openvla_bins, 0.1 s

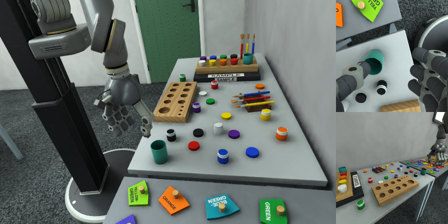R -106 48 659, 14 83 54, -84 -19 51, 65, tips 0 -47 176, 30 40 178, 0 40 178, -30 41 178. Base. Camera 530, -14 -84 -53

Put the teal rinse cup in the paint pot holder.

143 132 133 126 118 121 97 128 131 127 128 125 127 128 125 127 128 126 127 128 128 128
